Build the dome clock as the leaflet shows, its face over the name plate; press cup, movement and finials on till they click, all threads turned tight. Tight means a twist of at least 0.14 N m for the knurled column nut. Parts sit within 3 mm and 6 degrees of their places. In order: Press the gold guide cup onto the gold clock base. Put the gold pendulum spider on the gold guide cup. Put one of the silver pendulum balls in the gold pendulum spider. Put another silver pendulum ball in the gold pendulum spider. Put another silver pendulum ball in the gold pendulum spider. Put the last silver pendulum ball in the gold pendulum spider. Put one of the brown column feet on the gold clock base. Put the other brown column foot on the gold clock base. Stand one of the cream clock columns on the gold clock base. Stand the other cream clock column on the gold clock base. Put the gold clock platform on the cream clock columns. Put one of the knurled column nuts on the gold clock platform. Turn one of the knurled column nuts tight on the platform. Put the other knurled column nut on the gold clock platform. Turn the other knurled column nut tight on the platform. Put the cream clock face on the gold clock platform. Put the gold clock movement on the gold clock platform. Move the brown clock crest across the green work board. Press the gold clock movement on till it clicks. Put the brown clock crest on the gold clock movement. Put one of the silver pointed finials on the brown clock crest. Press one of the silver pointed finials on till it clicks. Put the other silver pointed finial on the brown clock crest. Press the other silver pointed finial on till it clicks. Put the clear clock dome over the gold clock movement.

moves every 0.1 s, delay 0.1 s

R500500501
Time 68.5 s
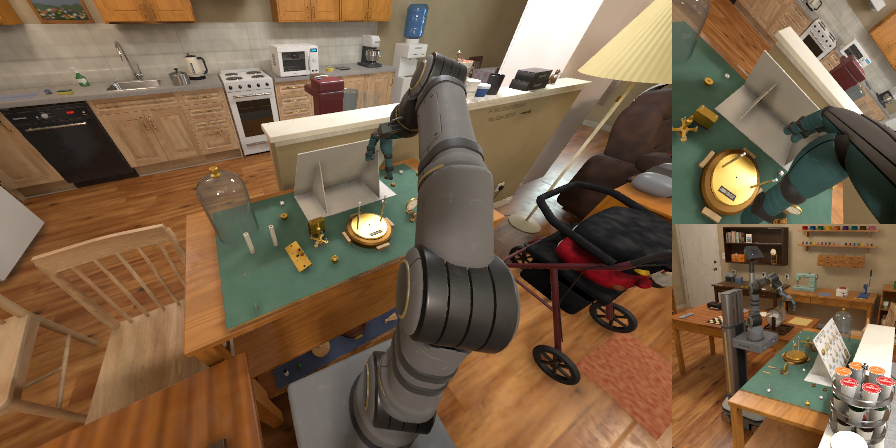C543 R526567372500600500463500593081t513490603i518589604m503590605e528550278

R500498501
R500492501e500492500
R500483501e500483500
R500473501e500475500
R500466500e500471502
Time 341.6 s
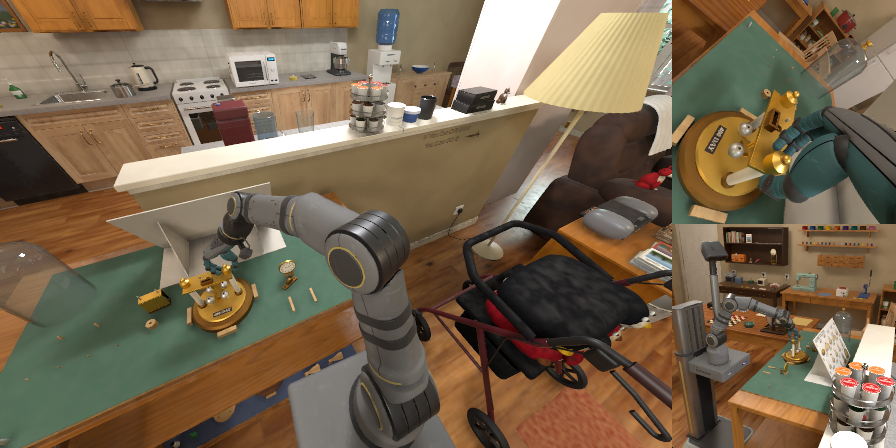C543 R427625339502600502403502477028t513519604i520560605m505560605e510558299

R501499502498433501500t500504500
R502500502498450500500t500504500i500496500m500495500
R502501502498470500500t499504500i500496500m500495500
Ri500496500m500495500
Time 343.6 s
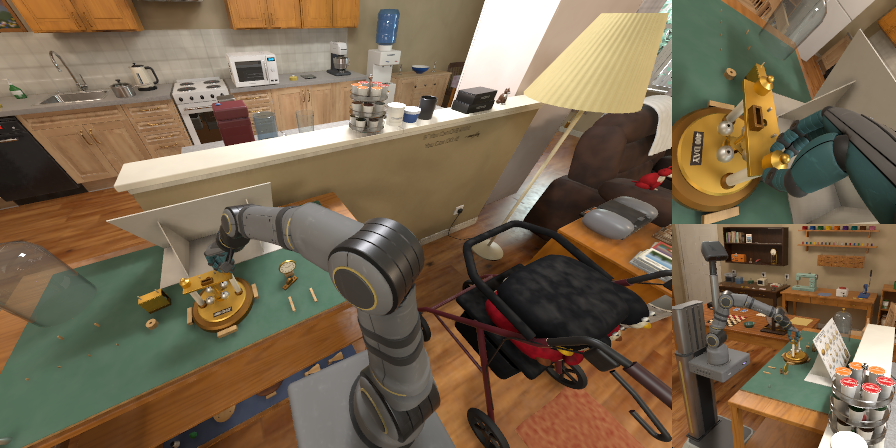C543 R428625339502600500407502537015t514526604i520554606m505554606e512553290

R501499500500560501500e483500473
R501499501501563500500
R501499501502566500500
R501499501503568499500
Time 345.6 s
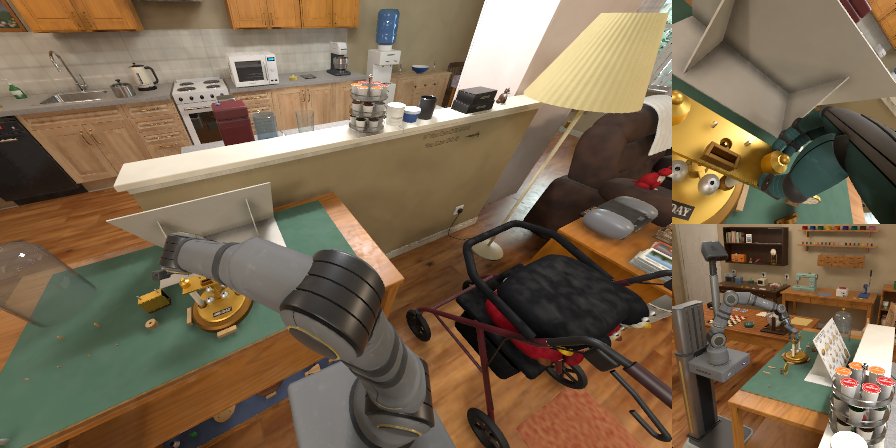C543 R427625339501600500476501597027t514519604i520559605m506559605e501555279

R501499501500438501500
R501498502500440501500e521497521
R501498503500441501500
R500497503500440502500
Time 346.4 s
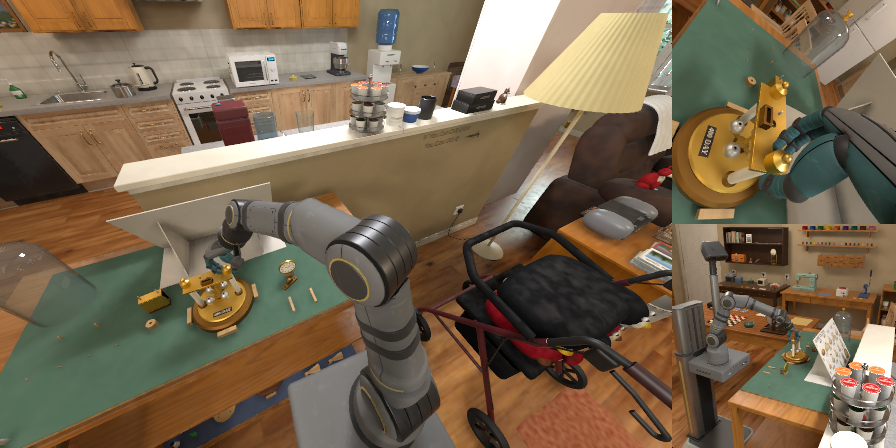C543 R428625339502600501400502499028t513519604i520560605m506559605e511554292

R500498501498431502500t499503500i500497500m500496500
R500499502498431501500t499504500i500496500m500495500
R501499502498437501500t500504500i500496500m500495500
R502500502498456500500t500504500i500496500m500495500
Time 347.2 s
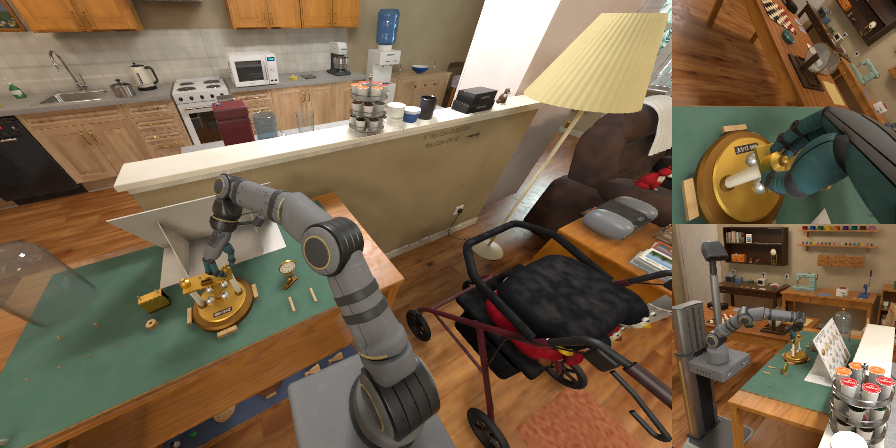C543 R427625339500600500450500413018t513523604i520554605m505554606e500574315

R501500500500500500500t501509498i499497499m500494498
R501500500500502500500t501510498i499495499m500494498
R501500500500506500500i499495498m500494497
R501499500500520500500
R501499500500538500500t500508498i499497499
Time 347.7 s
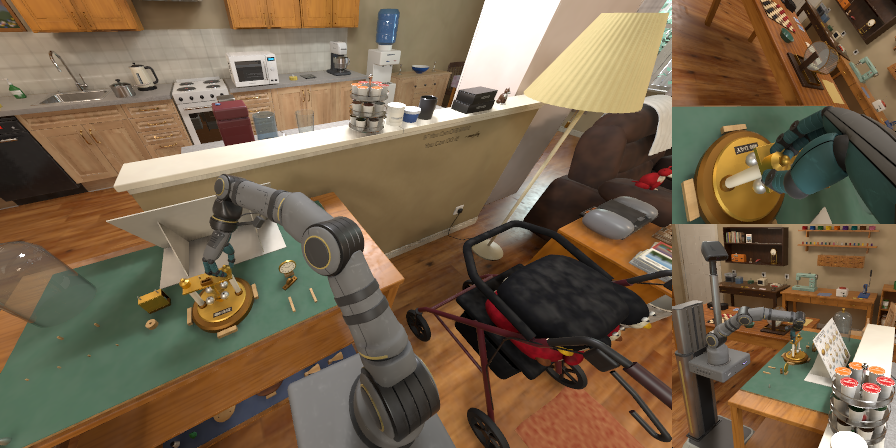C543 R427625339500600500447500415016t513525604i520553605m506553605e500574315

R501499500500555500500t500506499i500499500m499496499
R501499501500564500500
R501499501500567500500t501508498i500497499
R501500501500568500500t502510497m500495498
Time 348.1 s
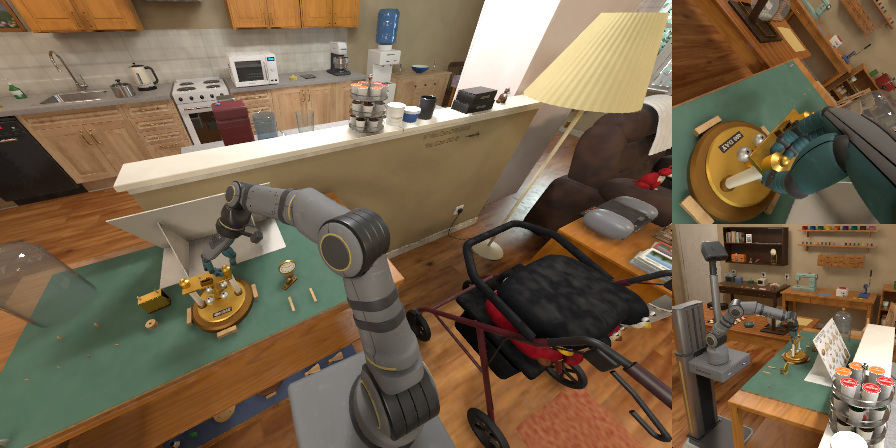C543 R427625339501600500411501455016t512524604i520553605m505553605e507563307

R501500501501567501500
R501500501501567501500i499497499m500494498
R501499501501564501500
R501499501500561501500i499496499e492493463
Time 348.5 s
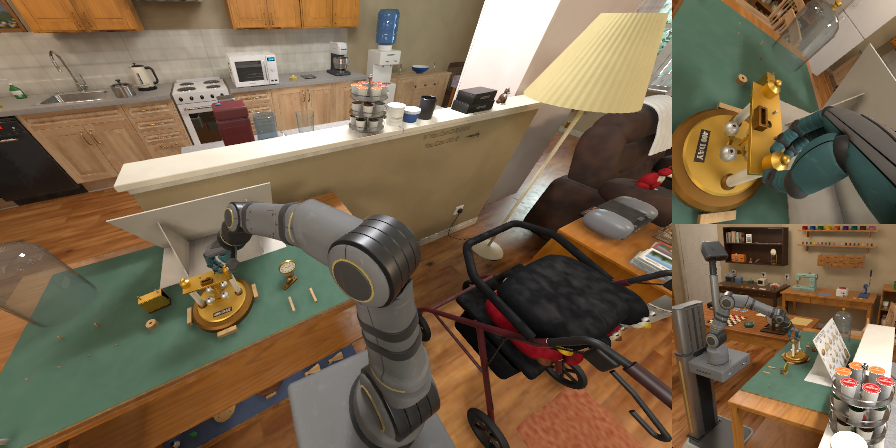C543 R427625339501600500403501526015t513526604i520554605m505553605e512554292

R500499501500559501500
R500499501501561500500e479501474
R500499501501565500500
R500499502502567499500
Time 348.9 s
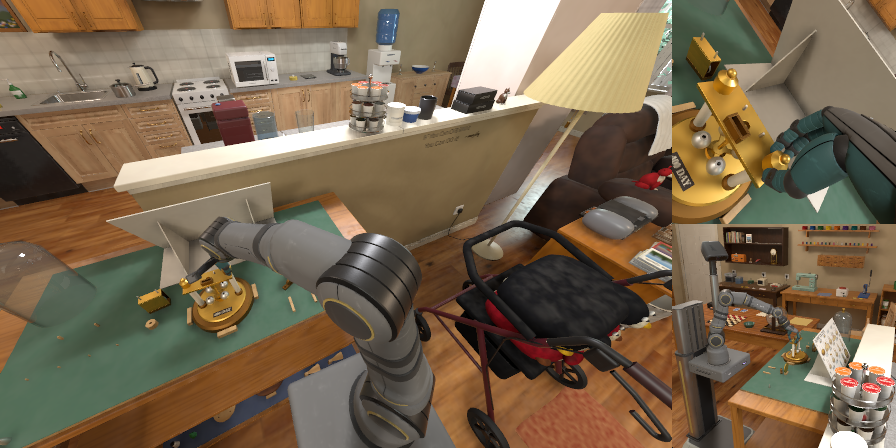C543 R427625339500600498438502579015t513526604i520554605m505553606e510552282

R500498502503569499500
R500498502503569499500t499508498
R501499502502569499500
R501499502502569499500
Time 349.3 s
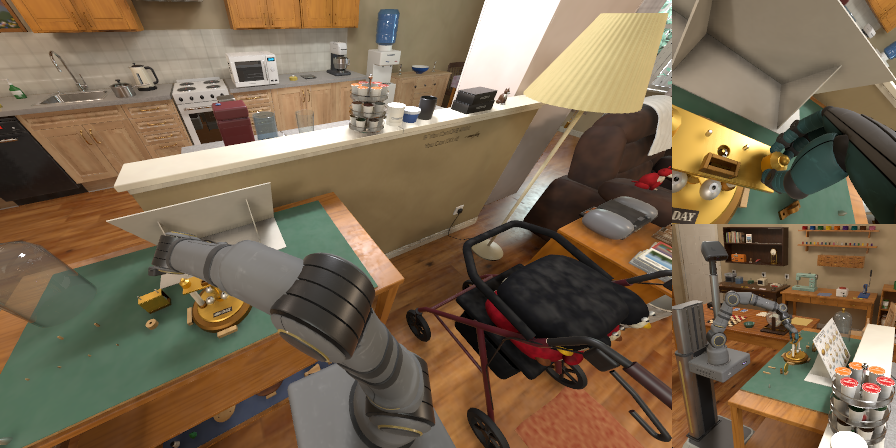C543 R427625339499600499507501600016t513524604i520553605m505552605e498556279

R502499501501563499500t500507498i499498499m500497498
R501499501500546499500t501502500i500501500m500499500
R501500500500526499500t502500500m500501500
R501500500500507499500t502499500i500502500m500502500
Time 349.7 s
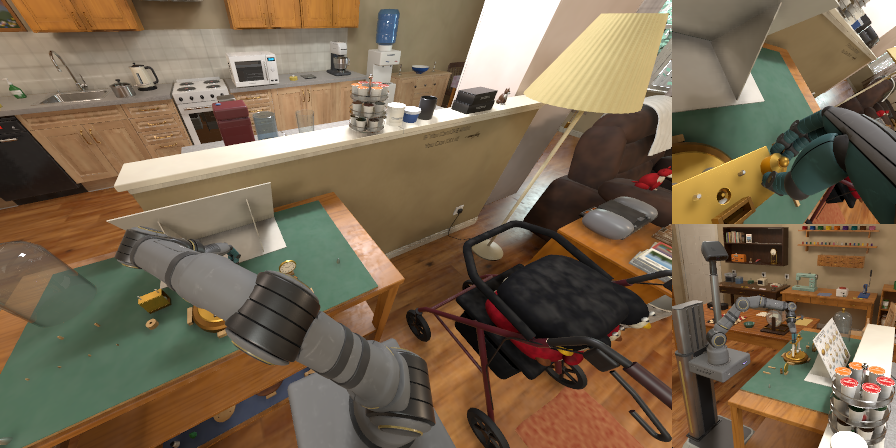C543 R428625339499600500564500576018t511523604i520553605m505553605e483567281

R501500500500491499500t502499500i500503501m500502500
R501500500500470500500t501498500i500504500m500503500
R501500500500452500500t500497499i500504500m500504500
R501499500500439500500
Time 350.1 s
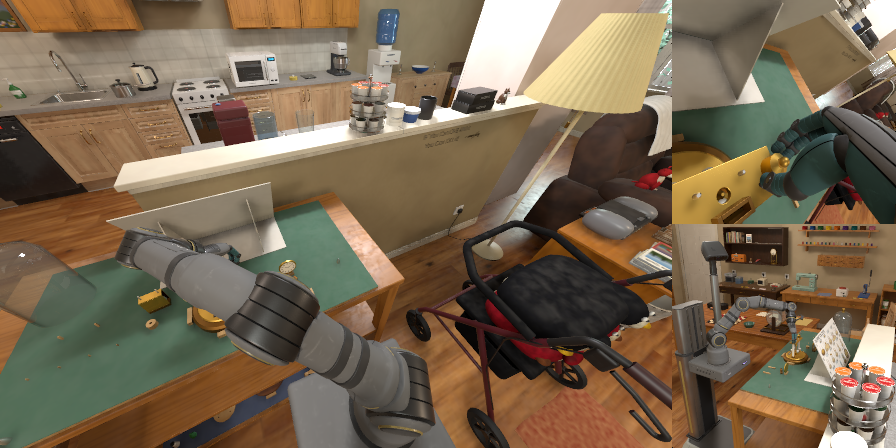C543 R428625339500600500555500583023t513521605i520556605m505555605e483567281

R501499500500434500500t500499500i500502500m500504500
R501499500500432500500
R501500500500432500500
R501500499500432501500i500501500
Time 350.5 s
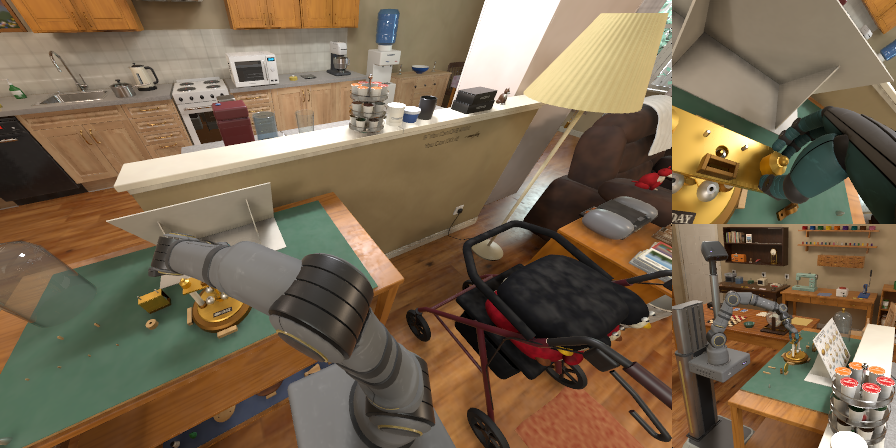C543 R427625339501600500489500599028t513519604i520559605m505560605e498556279

R501499500499434501500
R501498501500437501500e526495517
R501498503500440501500
R501498503500441502500e514503530
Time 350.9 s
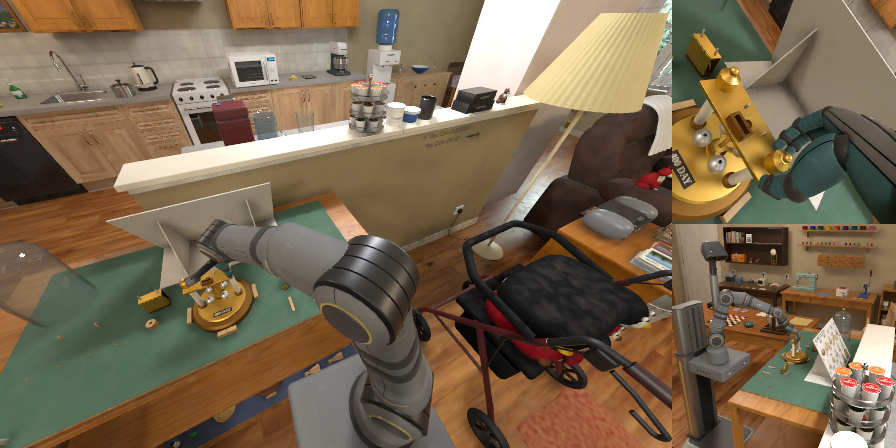C543 R428625339502600499427502568028t513519604i520559605m505560605e509552281

R500498503500439502500
R499497502499436502500
R498497502498433502500
R498497501498431502500
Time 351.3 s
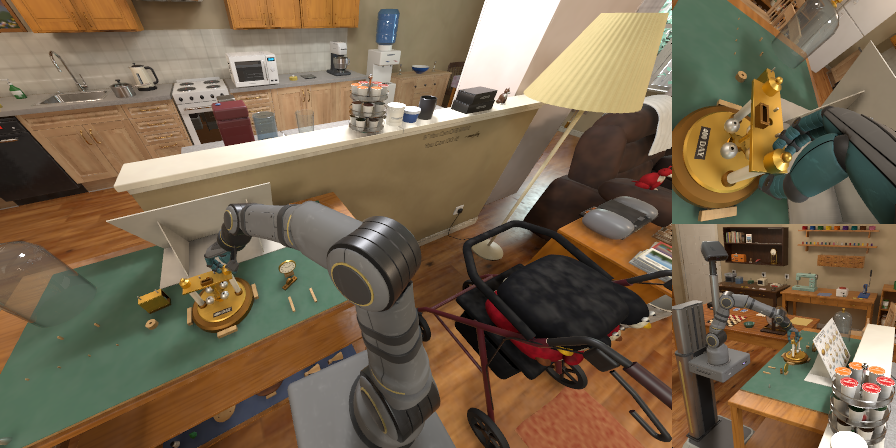C543 R428625339502600501401502510028t513519604i520559605m505560605e512554291

R500498501498431502500m500499500
R501498501498431501500t500505500i500496500m500495500
R501499502498432501500
R501500502498444500500i500496500m500495500
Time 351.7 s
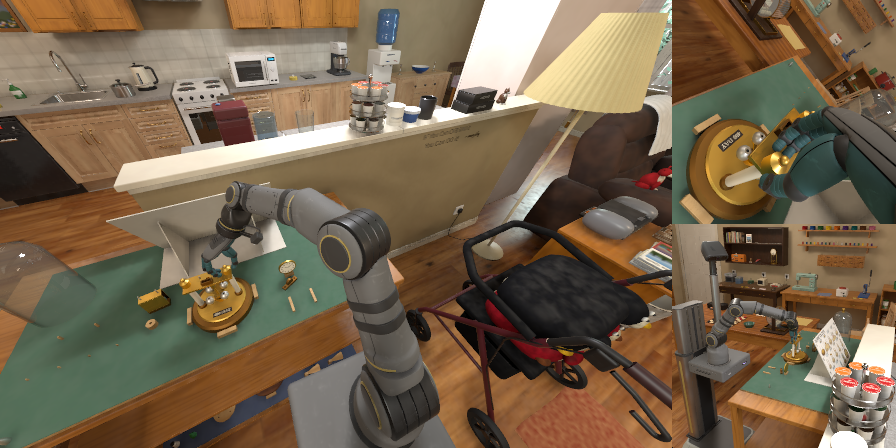C543 R427625339500600501420501440024t513521604i520558605m505557605e507563306

R502501502498464500500t500504500i500496500m500495500
Rt500499500i500496500m500495500
Rt499500500i500501500m500499500
Rt500504499i500499500m500498499
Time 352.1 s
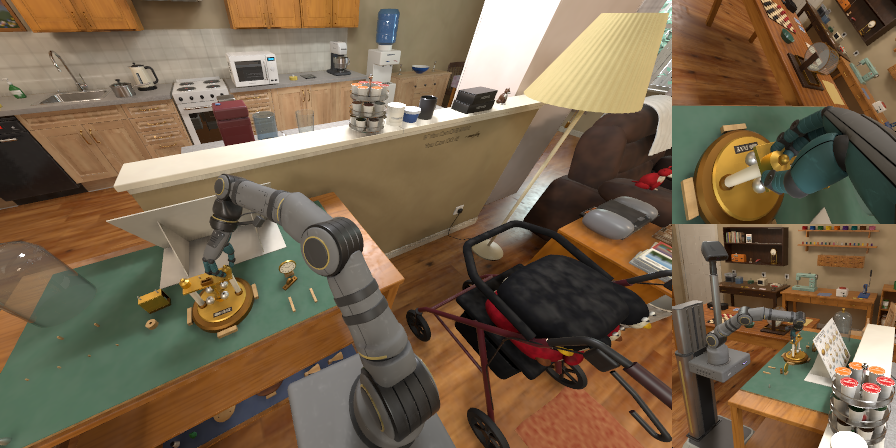C543 R427625339500600500450500413018t513523605i520554605m505553606e500574315

Rt501509498i499497499m500496498
R502500500500501500500t501511497i499495498m500495497
R501499500500504500500t501509497m500494497
R501499500500510500500t500510498i500495499m500493498
R501499500500528500500
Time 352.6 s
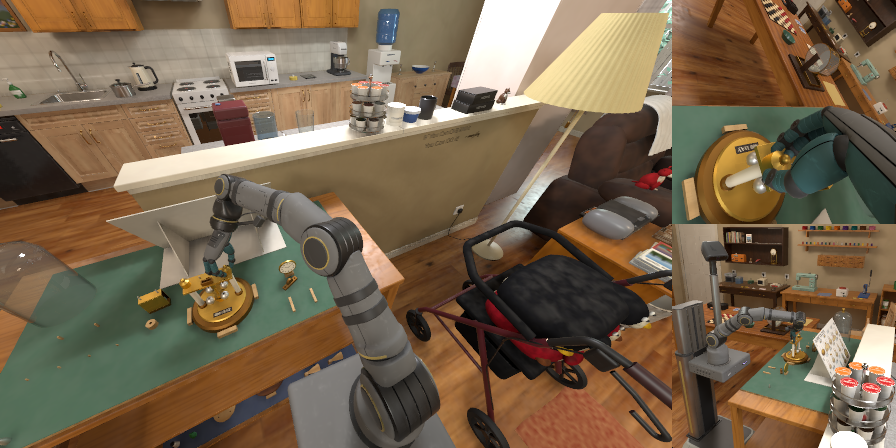C543 R427625339500600500450500414016t513526604i520554605m505553605e499574315

R501499500500546500500
R501499500500560500500t501510497
R502499501500566500500
R502500501500568500500
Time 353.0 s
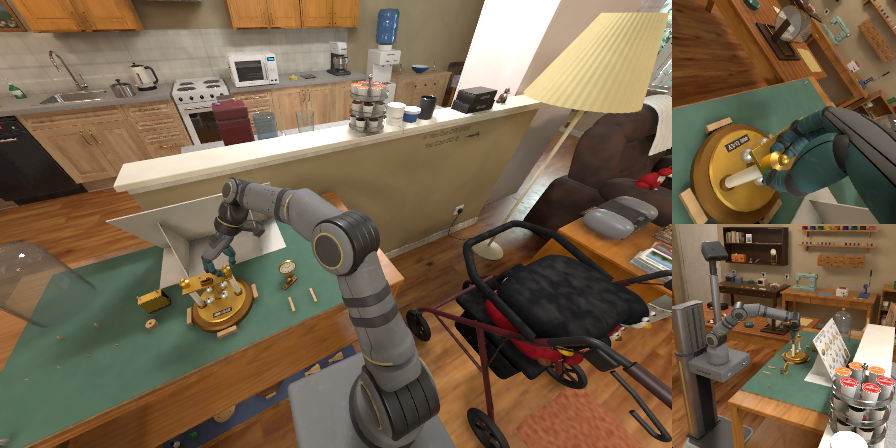C543 R427625339500600500421500439015t512525605i520553605m505553606e506565309

R502500501500569500500
R502499501501567500500
R502500501501565500500
R502500501501562501500e497490460
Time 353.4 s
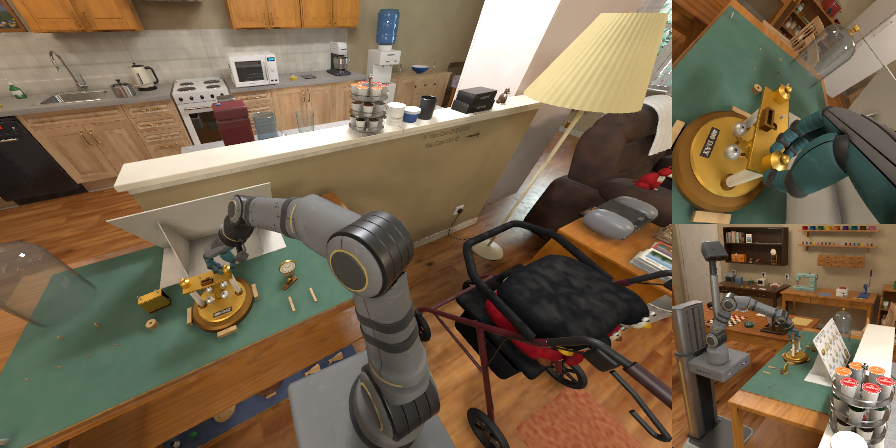C543 R427625339501600500400501507015t512525604i521553605m505553606e512555294

R501499500501560501500
R501499500501560501500e484498470
R500499500501563501500t502509498i498494498
R500499501501566500500
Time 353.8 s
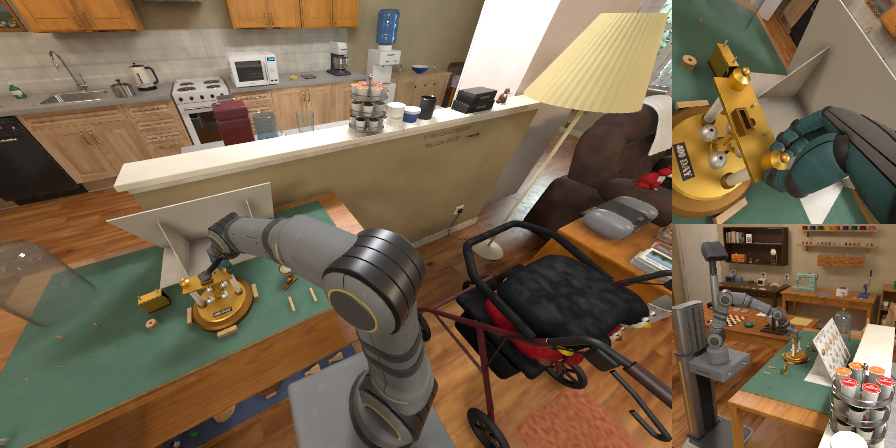C543 R428625339501600499426501567015t512526604i521554605m505553606e510552283

R500498501502568500500
R501498502503559499500t501504499i499497500m500497499
R501498501503542499500t499501499i501500500m500501500
R501499501502521499500t499500499i501501500m500502500
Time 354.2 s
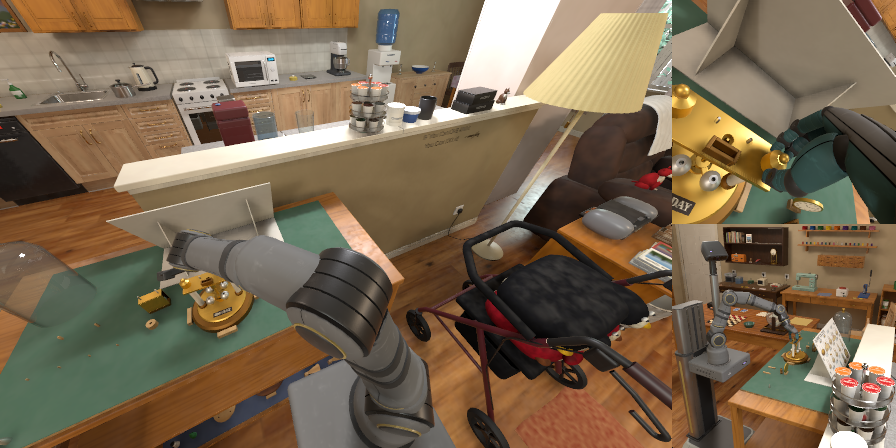C543 R428625339499600498486502599015t513525604i520554605m505552606e501555279

R500499501501504500500t500500499i500502500m500503500
R500499501500484500500t501499500i500503500m500503500
R500500501500461500500t501498500i500504500m500503500
R501500501500445500500t501496500m500505500
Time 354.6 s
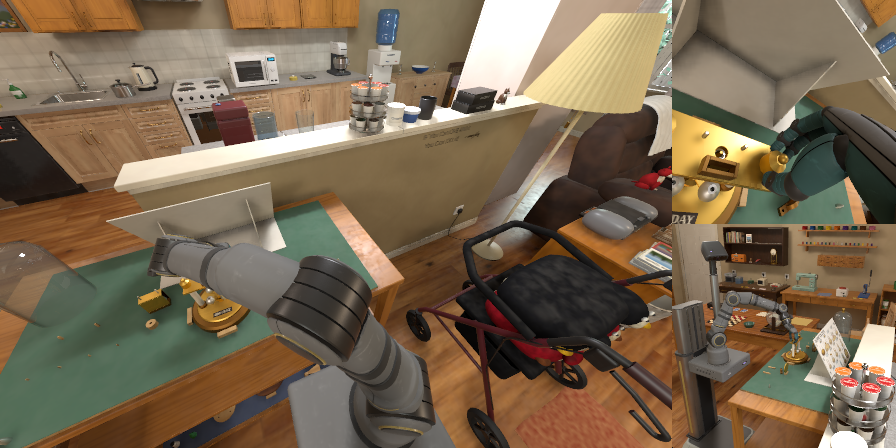C543 R428625339500600500500500600020t512523604i521556605m505555606e498556278

R502500500500437500500t501495501i499502500
R501499500500437500500t500497501
R501499501500439500500t500499500e524497520
R500499502500440501500m500501500
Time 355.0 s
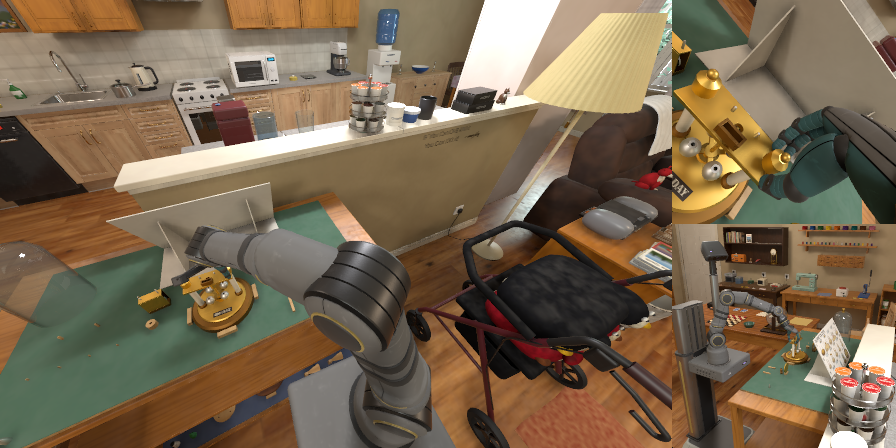C543 R428625339501600499443501582028t513519605i520559605m505559605e507553280

R501499503500439501500e514505534
R500498502500434502500
R499498501499430502500
R499498501499427503500
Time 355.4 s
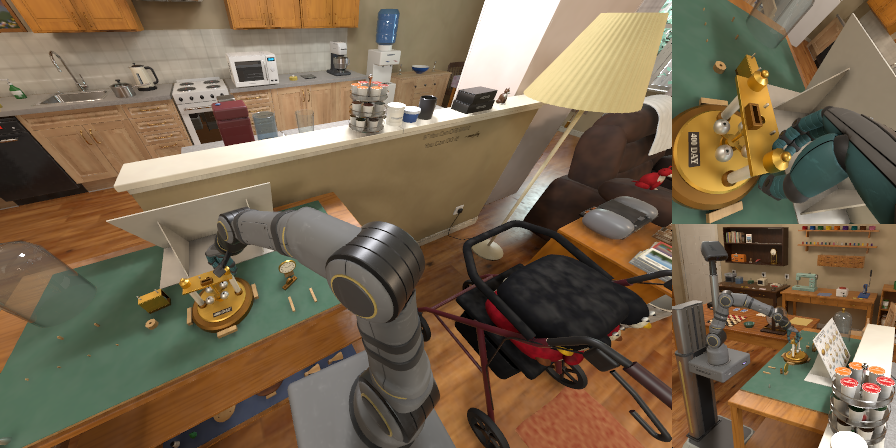C543 R428625339503600500405502532028t513519604i520559605m505560605e512553289

R499498501498425503500t500504500i500496500m500495500
R500498501498424502500i500495500
R501499501498432501500t500504500i500495500m500495500
R501500501499452501500t500504500i500495500m500495500
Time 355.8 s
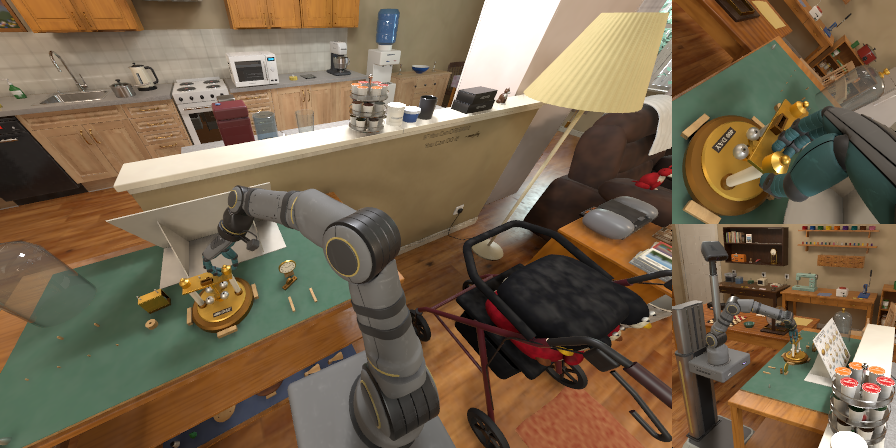C543 R427625339501600501410501456022t513522604i520556605m505556605e509561305

Ri500495500m500495500
R502500501t500499500i500499500m500499500
Rt500503499i499498499m500498499
Rt500507498i499496498m500496498
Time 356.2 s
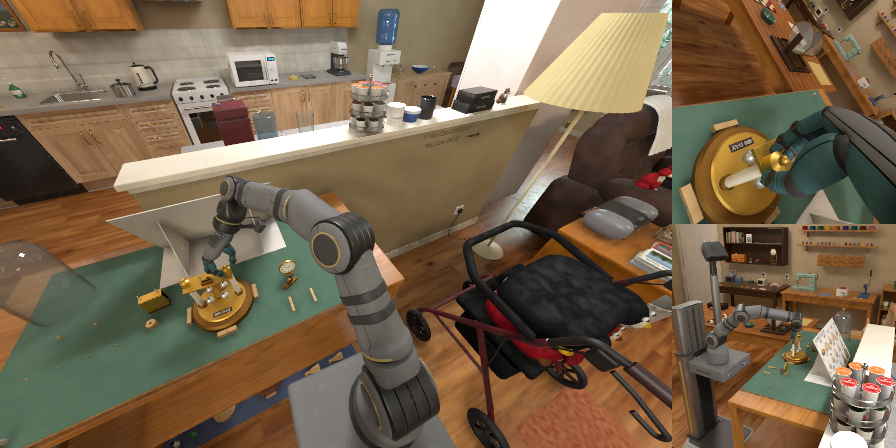C543 R427625339500600500436500423018t513523604i520554606m505553606e504570313

Rt501511497i499493498m500494497
R502499501500503500500t502517495i499490497m500491496
R502499500500506500500t502520493i498488496m500489495
R502499500500516500500t502521492i498488496m500488495
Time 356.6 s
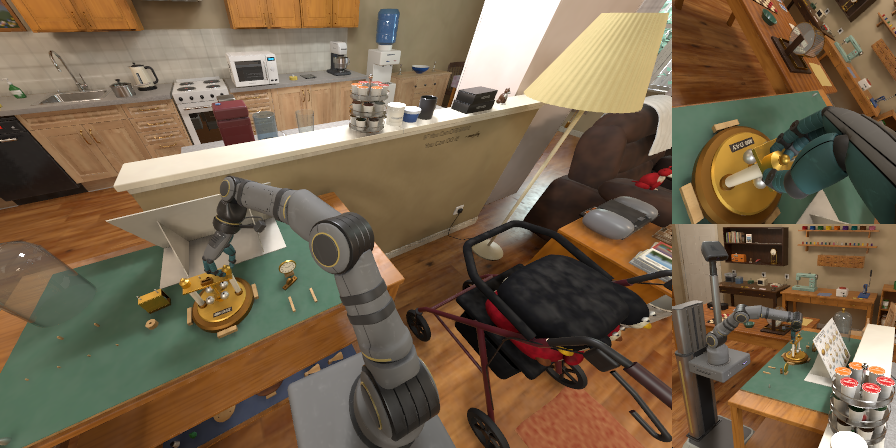C543 R427625339500600500436500423015t513526604i520553605m505553605e504570313

R502499500500526500500i498487496
R501499500500534500500m499488495
R502499500500539500500i498488496
R502499501500541500500
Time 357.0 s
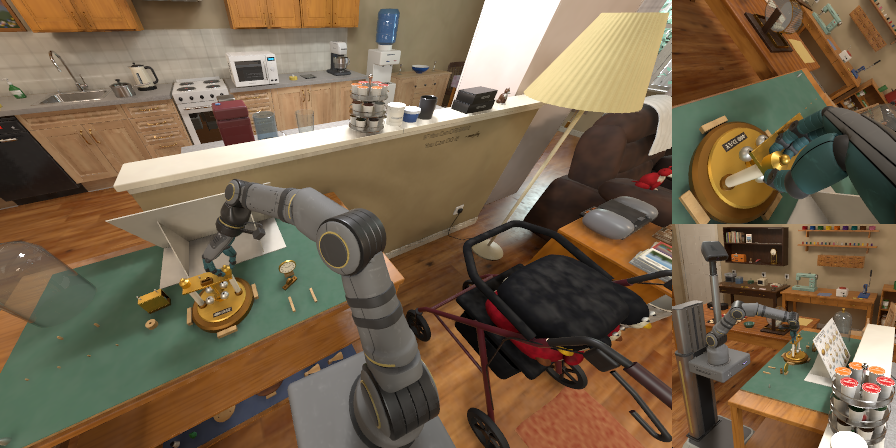C543 R427625339500600500418500442014t512526604i521552605m505553605e507565310

R502499501500541500500
R501499501499541500500
R501499501500541500500
R501499501500541500500
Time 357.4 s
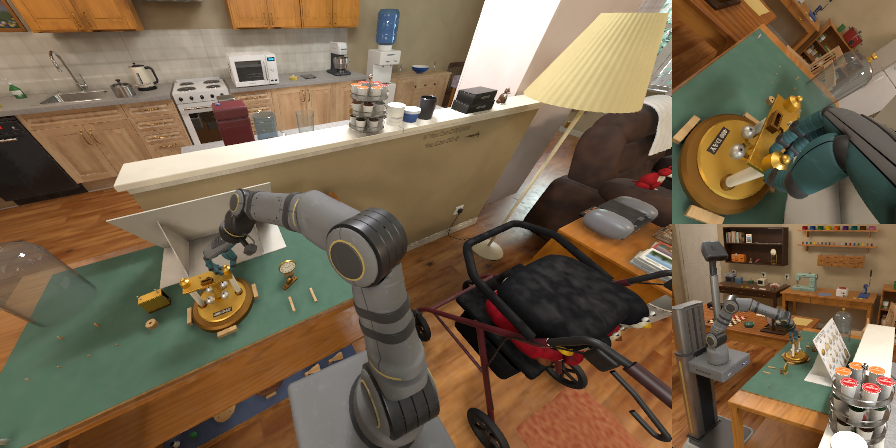C543 R427625339500600500402500482014t512526604i521552605m505553605e511558301

R501499501500541500500
R502499501500541501500
R502499501500540501500t505520492
R501499501500530501500
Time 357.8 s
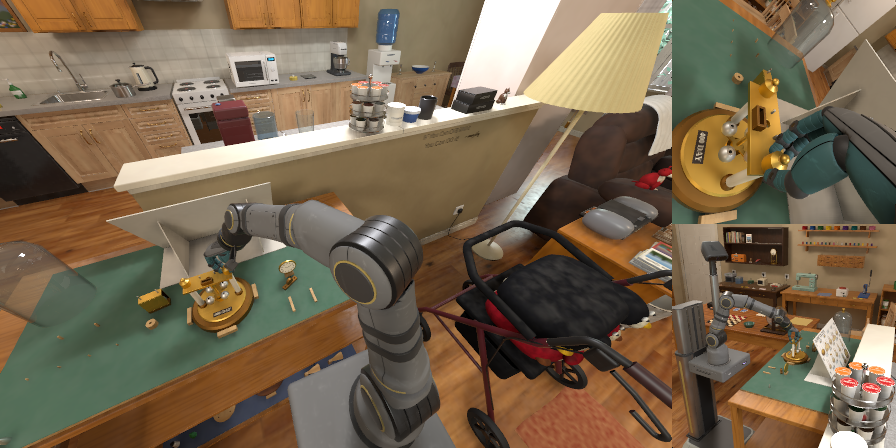C543 R428625339500600500404500526014t512526604i521552605m505553605e513554291

R501499501500518500500
R501499501500508500500
hold
hold
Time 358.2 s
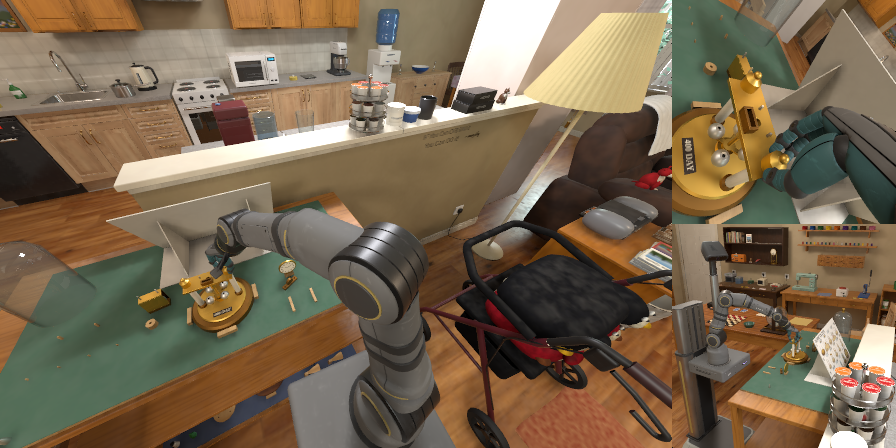C543 R427625339500600500411500546014t513526604i521553605m505552605e513553287

hold
hold
R501499501500513500500
R501499500500525500500
R501500500500536500500
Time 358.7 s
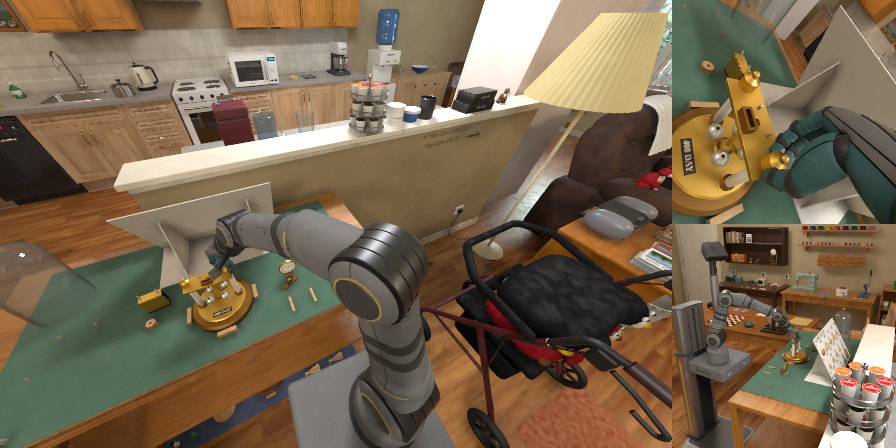C543 R428625339500600500414500551014t513526604i521553605m505552605e513552286

R501499500500540500500
R501499501500542500500
R501499501500543500500
R501499501501543500500
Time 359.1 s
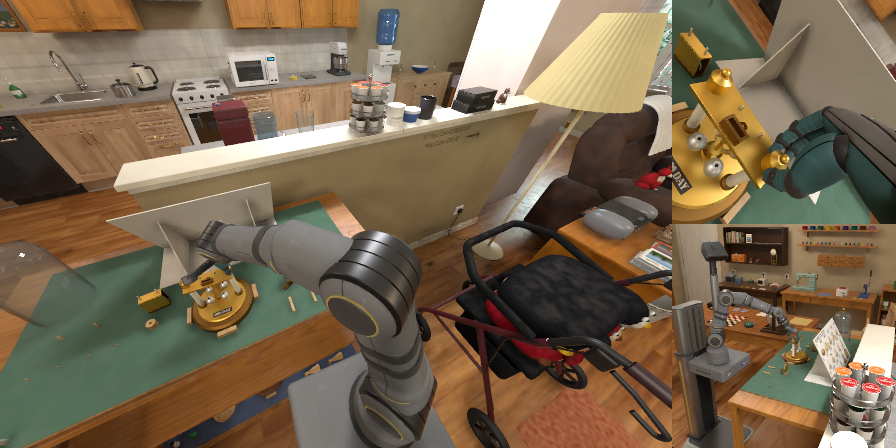C543 R428625339500600499442501581014t513526604i521553605m505552605e510552283

R501499501501543500500
R501499501501543500500
R501499501501543500500i497487495
R502499501500543500500
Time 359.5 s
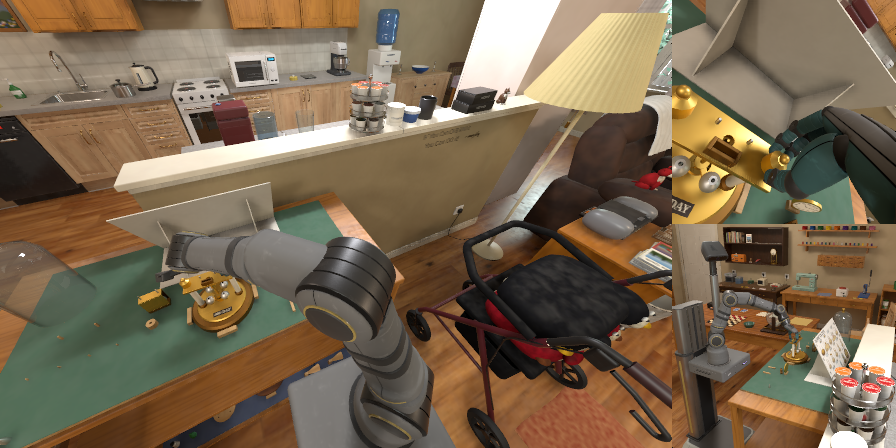C543 R427625339500600500484500599014t511526604i521552605m505552605e504554282

R502499501500540500500
R502499501500530500500t508521492
hold
hold
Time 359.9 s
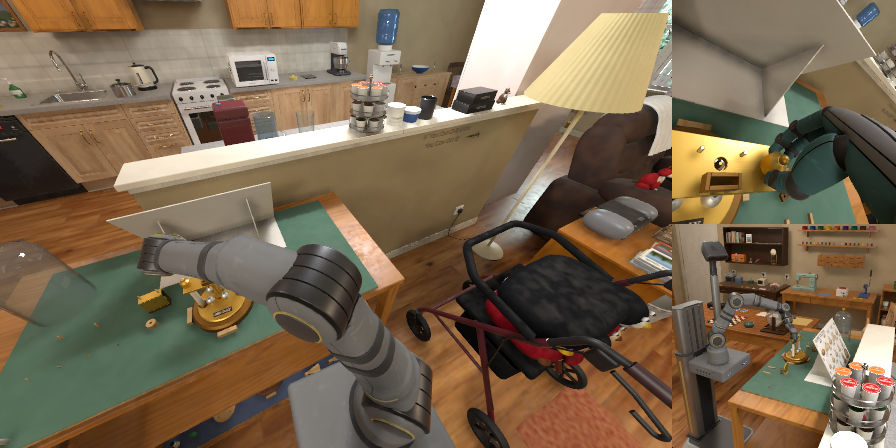C543 R428625339500600500523500597013t510526604i521551605m505551605e496558284

Rt509522491m500491496
hold
hold
R501499501500509500500
R501499501500517500500
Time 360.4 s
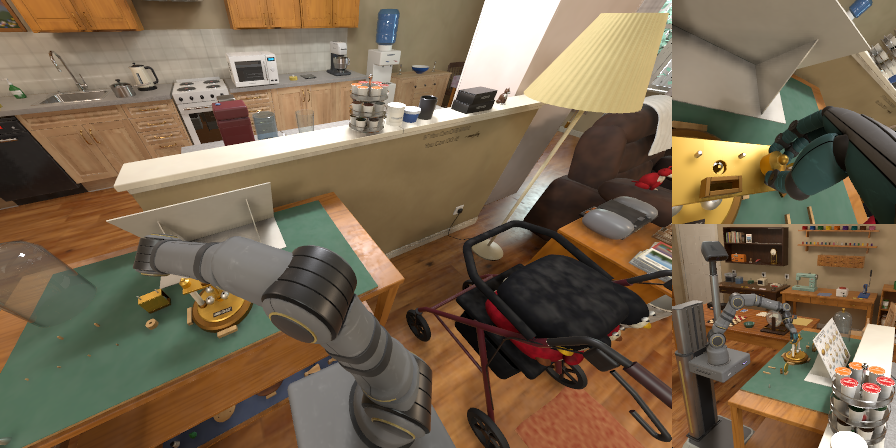C543 R428625339500600500527500596013t510526604i521551605m505551605e494559284

R501499501500525500500t510522491
R501499501500528500500
R501499501500529500500
R501499501500527500500t512522491
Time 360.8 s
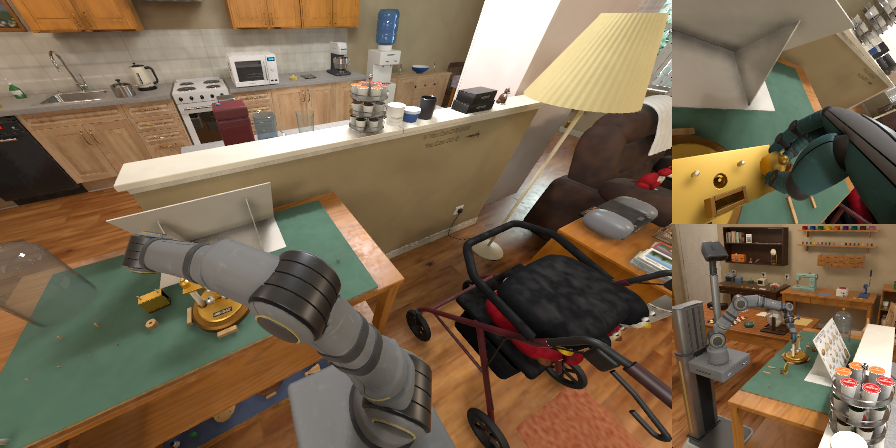C543 R428625339500600500549500587013t509526604i521551605m505551605e489563285

R500499501500520500500
R500500501t513522491i496487495m500493497
hold
hold
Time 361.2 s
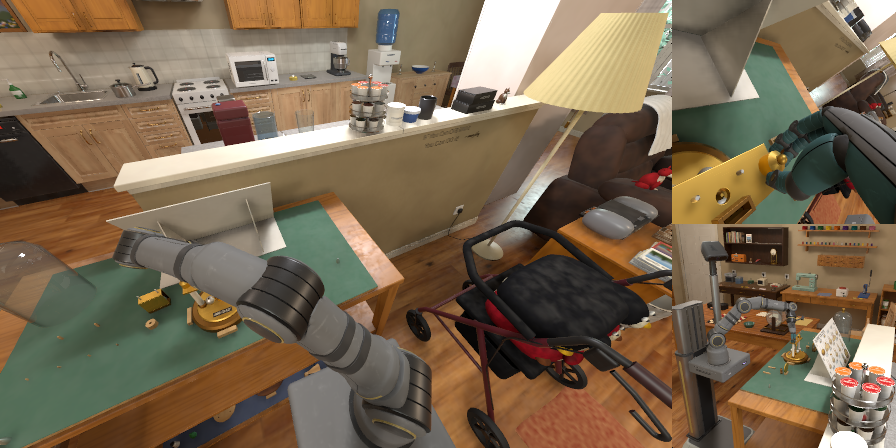C543 R428625339501600500566499575012t509526603i520552605m505549604e484567287

hold
Rt514522491m499495498
R500500501
hold
hold
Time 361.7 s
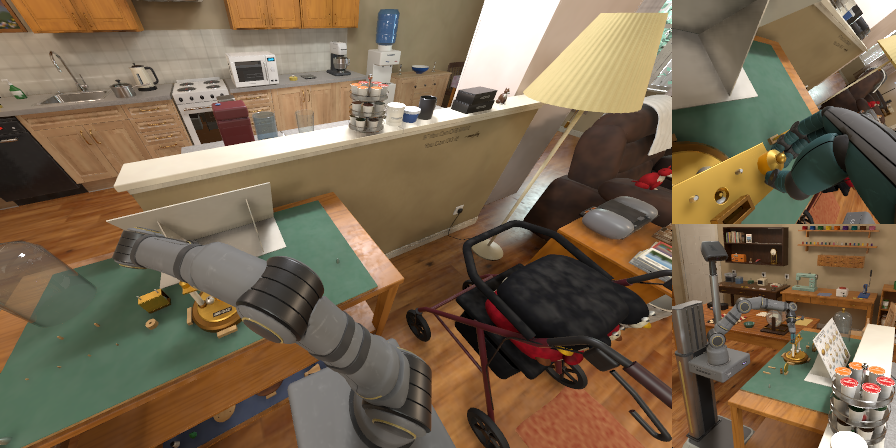C543 R428625339501600500567499575011t510526603i519552605m505548604e484568287

hold
R499499503500502500500t511520492i499486495m500499499
R498499504500503501500t506509498i499494498
R498499504500500501500t500499500i499500500m500501500
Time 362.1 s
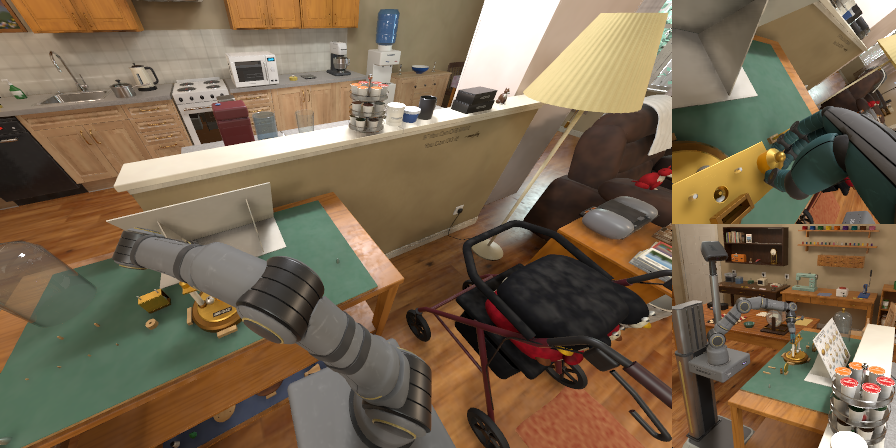C543 R428625339501600500567499574011t511527603i520553605m505547603e484567287

R498499504500492501500t500499500i499501500m500501500
R499500503500473501500t501499500i500502500m500502500
R499500503500455500500t502499500i500502500m500502500
R499500502499440500500t502497500i500504500m500504500
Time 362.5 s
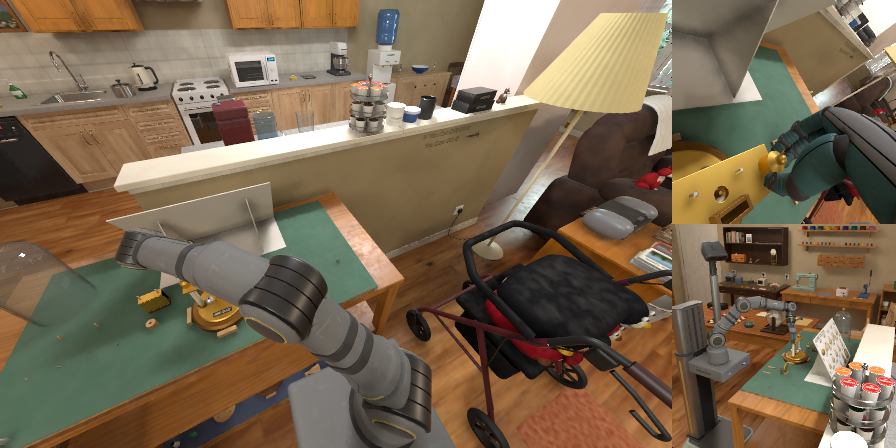C543 R428625339500600500558500582016t509523604i519555606m504549604e485566286

R500499501499433500500t503495500i500504500m501510501
R501499500500431500500t503495500i501503500m501511501
R501499499500431501500t502497501m501507501
R502499499500432501500t501500501
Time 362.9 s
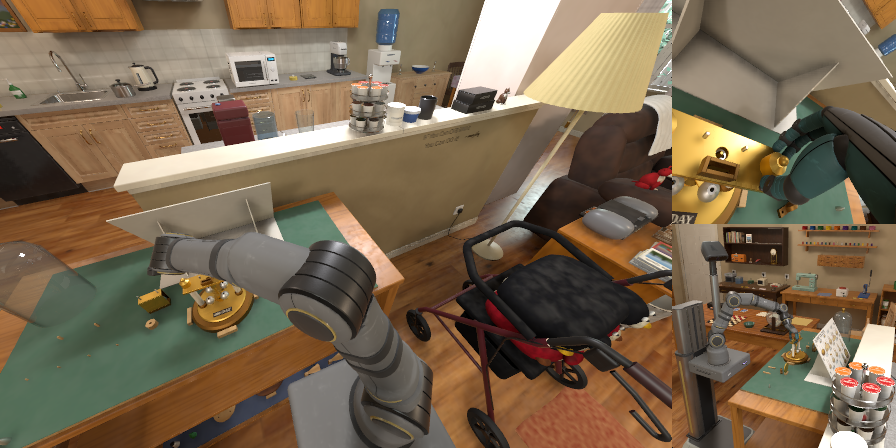C543 R427625339501600500492500600028t512518604i519559606m505559605e499556283

R501500499500434501500m500499500
R501499501500437501500m500499500e526495512
R501499502500440501500
R501498503500440501500
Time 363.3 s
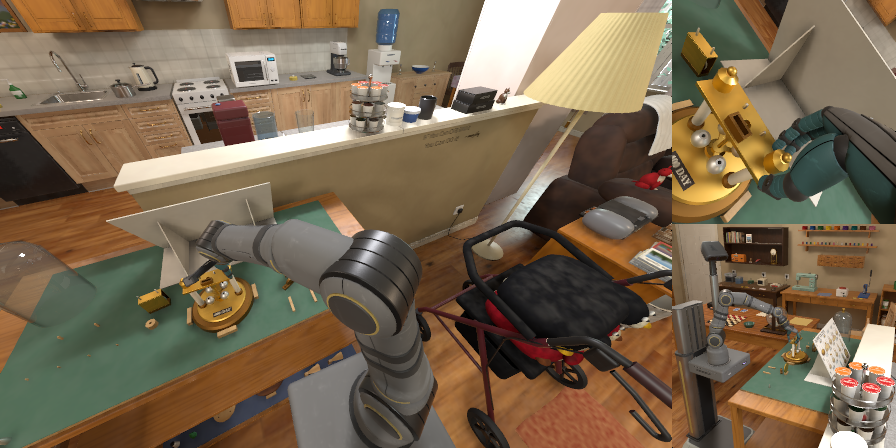C543 R428625339502600499429502570028t513519605i520559606m505560605e510552283

R500498503500439502500
R499498502499436502500t500506500i500494500m500496501e508515547
R499498501499433502500
R499498501498441502500t500506500i500494500m500495500
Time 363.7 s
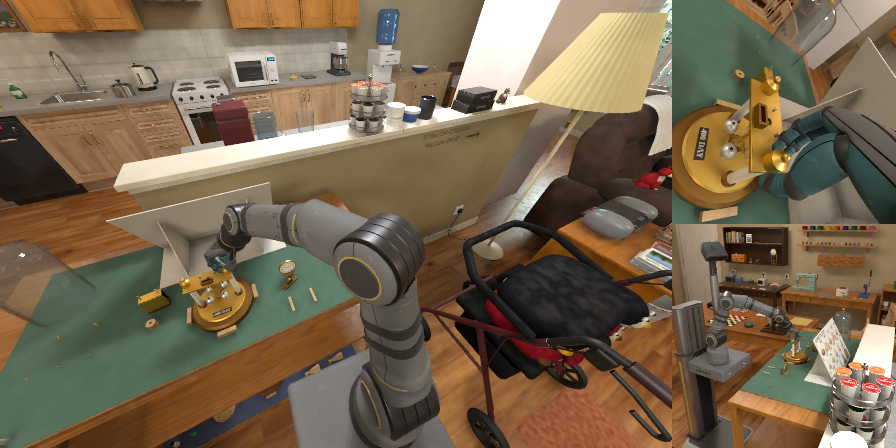C543 R428625339502600501401502513024t513521605i520557606m505558606e514554293

R501498501498459502500t500506500i500499500m500494500
Rt500506499m500494499
Rt500503499i500496499m500499499
R501499500t500506498i499493498m500497498
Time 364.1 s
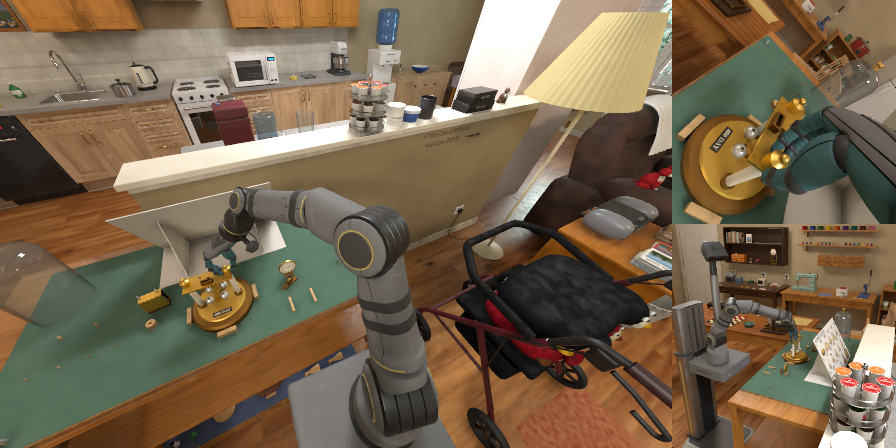C543 R428625339500600500405500469017t513526605i520556606m506554606e514560305

Rt500508498i499492498m500496498
Rt500509497m500495498
R501499500500503500500t500514495i499491497m500493497
R501499500500507500500t501516494i498490497m499492496
R501499500500516500500
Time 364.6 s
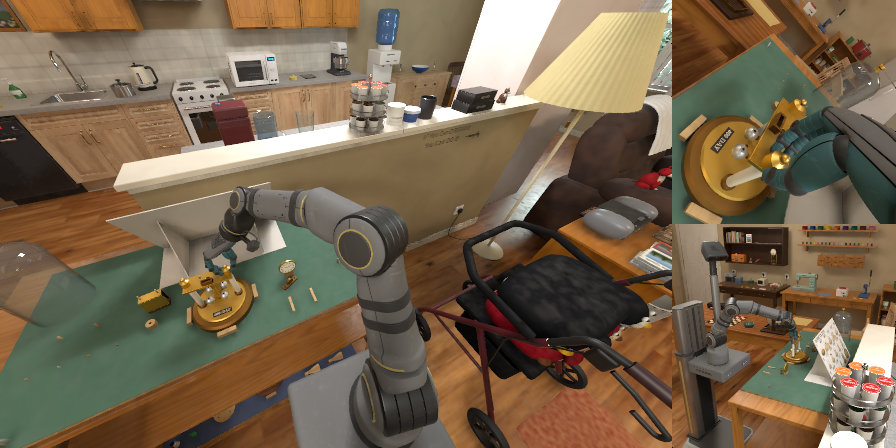C543 R428625339500600500405500469015t513526604i520554606m506554605e514560306

R501498500500526500500
R501498501500535500500m500492497
R501498501501539500500
R501499501501540501500t504517494
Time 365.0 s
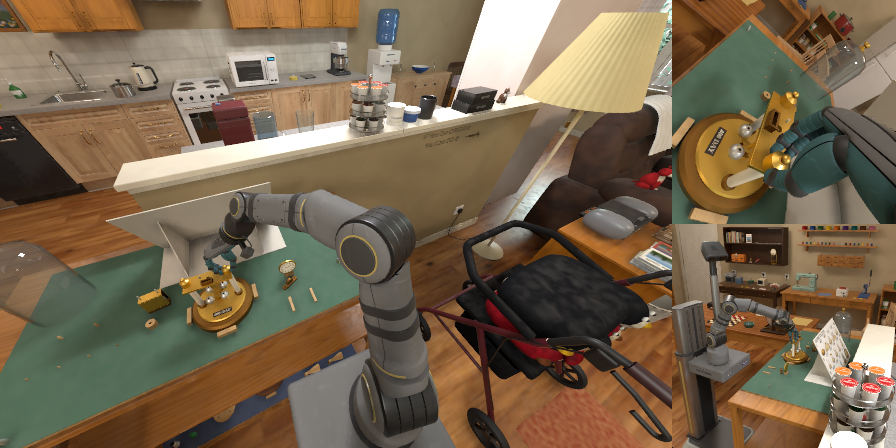C543 R428625339501600500400500491015t511526604i520553605m505554605e514557300

R501498501501540501500t506519494i498490497m500491497
R501498501500533501500t508521492i498489496m500489496
R501500501500500500500t509523491i498488496m500488495
Rt511522492
